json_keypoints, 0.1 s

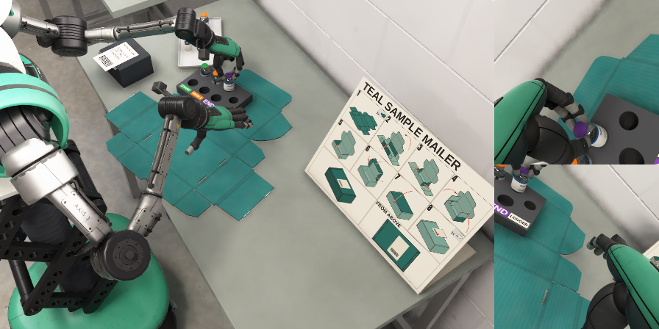R 437 -178 938, 0 0 -100, 98 18 0, 96, tips 15 -36 106, 21 130 107, 4 130 108, -12 131 104, -30 123 86. L 596 46 901, 0 1 -100, -98 21 0, 13, tips 15 -31 124, 24 -60 126, 6 -58 125, -10 -42 56, -22 -41 51. Base. Camera 81 -966 1947, 30 53 -79, 87 -50 -1
{"right": {"points": [437.3, -178.7, 1058.0, 380.0, -189.1, 938.1, 494.1, -167.9, 937.9], "thumb": [15.4, -36.1, 106.1], "index": [21.4, 130.1, 107.1], "middle": [4.3, 130.4, 108.1], "ring": [-12.5, 131.0, 104.1], "little": [-29.9, 123.0, 85.9]}, "left": {"points": [595.9, 44.6, 1021.1, 580.1, 49.1, 901.1, 612.6, 42.2, 901.1], "thumb": [15.4, -30.9, 124.5], "index": [24.5, -60.0, 126.0], "middle": [6.4, -58.2, 125.0], "ring": [-9.7, -42.2, 56.0], "little": [-21.6, -41.5, 51.0]}, "base": [0.0, 0.0, 0.000]}

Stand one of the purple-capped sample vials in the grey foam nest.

{"right": {"points": [437.4, -178.6, 1058.0, 380.1, -189.0, 938.1, 494.1, -167.8, 937.9], "thumb": [15.5, -36.2, 105.6], "index": [21.3, 130.1, 107.1], "middle": [4.4, 130.5, 108.0], "ring": [-12.4, 130.3, 104.6], "little": [-30.5, 124.8, 83.4]}, "left": {"points": [596.0, 44.6, 1015.7, 586.7, 47.7, 895.7, 606.4, 43.5, 895.8], "thumb": [16.9, -42.6, 121.4], "index": [22.5, -51.0, 123.0], "middle": [6.4, -55.3, 124.0], "ring": [-10.7, -43.2, 56.0], "little": [-20.8, -40.7, 51.8]}}
